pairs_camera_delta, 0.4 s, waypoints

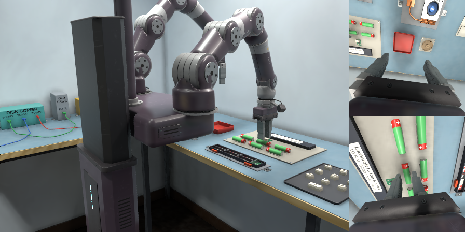R 366 80 1251, 3 97 25, -82 16 -55, 29. L 191 -169 1456, 2 97 24, -56 -19 81, 94. Base. Camera 431, -3 -97 -24

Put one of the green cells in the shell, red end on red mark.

R: position x=+0 y=+20 z=+7 rotation rx=+0.0 ry=-0.4 rz=-0.4 | L: position x=+0 y=+0 z=+0 | base forward=+0 left=+0 turn_left=+0.0
